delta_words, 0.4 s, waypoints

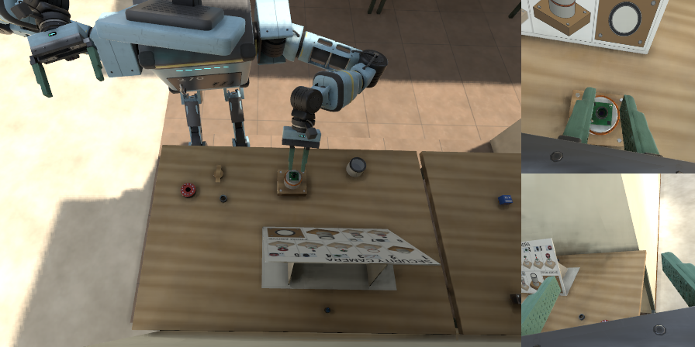R -411 562 473, 33 33 -88, -94 10 -32, 110. L 134 870 416, -7 73 -68, -99 0 10, 28. Base. Camera 1016, 2 91 41, 100 -2 0

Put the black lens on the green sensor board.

R left 98 down 67 near 96 tipaway 7 ccw 4 L up 10 near 1 B500500500
